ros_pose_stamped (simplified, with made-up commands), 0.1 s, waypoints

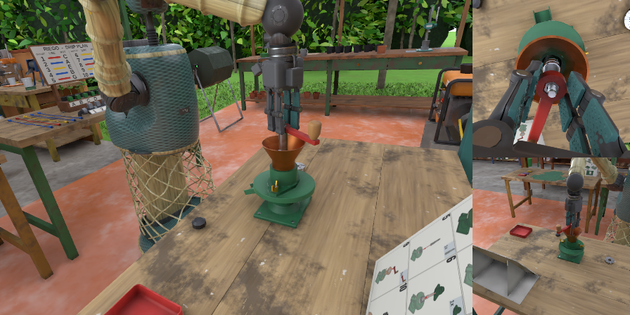R 862 -196 250, 0 0 -100, 29 96 0, 34. Base. Camera 1207 -730 453, -63 66 -41, 74 66 -8
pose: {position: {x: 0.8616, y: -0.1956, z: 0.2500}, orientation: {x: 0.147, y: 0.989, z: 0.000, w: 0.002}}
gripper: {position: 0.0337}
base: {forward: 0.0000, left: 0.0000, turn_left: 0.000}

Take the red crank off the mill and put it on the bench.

pose: {position: {x: 0.8616, y: -0.1956, z: 0.2900}, orientation: {x: 0.147, y: 0.989, z: -0.001, w: 0.003}}
gripper: {position: 0.0002}
base: {forward: 0.0001, left: 0.0000, turn_left: 0.000}
